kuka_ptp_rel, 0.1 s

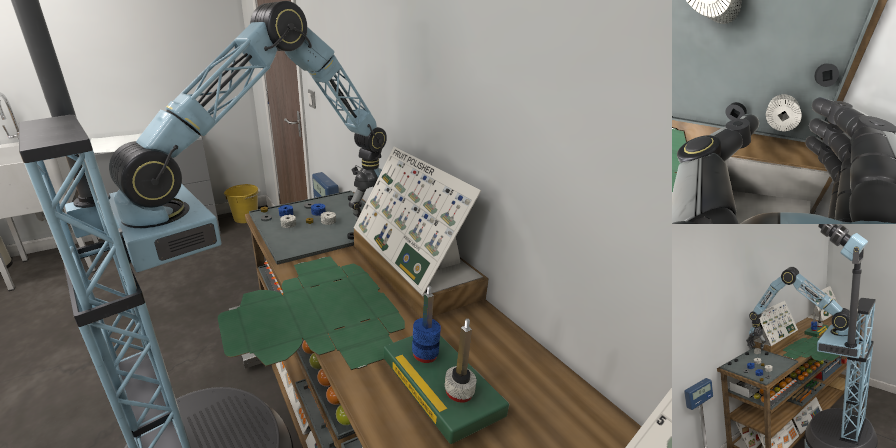R joints -4 49 -1 96 2 36 5, 764 32 76, -1 0 -100, 100 -6 -1, 69, tips 0 -47 176, 30 45 178, 0 46 178, -30 45 178. Torso joints 630. Base. Camera -86 -1053 740, 48 75 -45, 83 -56 -5

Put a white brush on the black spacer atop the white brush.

PTP_REL {A1 0.02, A2 0.06, A3 0.01, A4 -0.09, A5 0.00, A6 0.05, A7 -0.01}
GRIP(69.1)
